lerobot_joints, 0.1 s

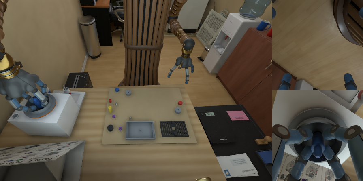R joints 67 91 -108 85 93 -72 -53, 683 -552 983, 0 1 -100, 32 95 1, 35, tips 0 -28 179, 28 0 179, 0 27 179, -28 0 179. L joints 0 -46 9 138 0 -92 95, 201 322 751, 0 11 -99, 20 -97 -10, 195, tips 0 110 179, 110 0 179, 0 -110 179, -110 0 179. Torso joints 421. Base. Camera 1036 -111 1492, -65 4 -76, 1 100 4
{"right_j1.pos": 66.6, "right_j2.pos": 90.7, "right_j3.pos": -107.7, "right_j4.pos": 85.2, "right_j5.pos": 92.5, "right_j6.pos": -72.3, "right_j7.pos": -53.5, "right_grip.pos": 18, "right_thumb_x.pos": 0.0, "right_thumb_y.pos": -27.8, "right_thumb_z.pos": 178.8, "right_index_x.pos": 27.7, "right_index_y.pos": -0.2, "right_index_z.pos": 178.6, "right_middle_x.pos": 0.0, "right_middle_y.pos": 27.2, "right_middle_z.pos": 178.7, "right_ring_x.pos": -28.0, "right_ring_y.pos": 0.1, "right_ring_z.pos": 178.9, "left_j1.pos": 0.3, "left_j2.pos": -45.7, "left_j3.pos": 8.6, "left_j4.pos": 137.6, "left_j5.pos": 0.2, "left_j6.pos": -91.5, "left_j7.pos": 95.4, "left_grip.pos": 100, "left_thumb_x.pos": 0.0, "left_thumb_y.pos": 109.8, "left_thumb_z.pos": 178.8, "left_index_x.pos": 109.8, "left_index_y.pos": 0.0, "left_index_z.pos": 178.8, "left_middle_x.pos": 0.0, "left_middle_y.pos": -109.8, "left_middle_z.pos": 178.8, "left_ring_x.pos": -109.9, "left_ring_y.pos": 0.0, "left_ring_z.pos": 178.8, "t1.pos": 421.0, "forward.pos": 0.0, "left.pos": 0.0, "turn_left.pos": 0.0}

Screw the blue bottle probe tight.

{"right_j1.pos": 66.6, "right_j2.pos": 90.3, "right_j3.pos": -107.6, "right_j4.pos": 85.4, "right_j5.pos": 91.5, "right_j6.pos": -72.4, "right_j7.pos": -75.4, "right_grip.pos": 18, "right_thumb_x.pos": 0.0, "right_thumb_y.pos": -27.9, "right_thumb_z.pos": 178.8, "right_index_x.pos": 27.9, "right_index_y.pos": -0.3, "right_index_z.pos": 178.6, "right_middle_x.pos": 0.0, "right_middle_y.pos": 27.4, "right_middle_z.pos": 178.4, "right_ring_x.pos": -28.2, "right_ring_y.pos": 0.1, "right_ring_z.pos": 178.9, "left_j1.pos": 0.3, "left_j2.pos": -45.7, "left_j3.pos": 8.6, "left_j4.pos": 137.2, "left_j5.pos": 0.2, "left_j6.pos": -91.2, "left_j7.pos": 95.4, "left_grip.pos": 100, "left_thumb_x.pos": 0.0, "left_thumb_y.pos": 109.8, "left_thumb_z.pos": 178.8, "left_index_x.pos": 109.9, "left_index_y.pos": 0.0, "left_index_z.pos": 178.8, "left_middle_x.pos": 0.0, "left_middle_y.pos": -109.9, "left_middle_z.pos": 178.8, "left_ring_x.pos": -109.9, "left_ring_y.pos": 0.0, "left_ring_z.pos": 178.8, "t1.pos": 424.5, "forward.pos": 0.2, "left.pos": 0.2, "turn_left.pos": 0.0}
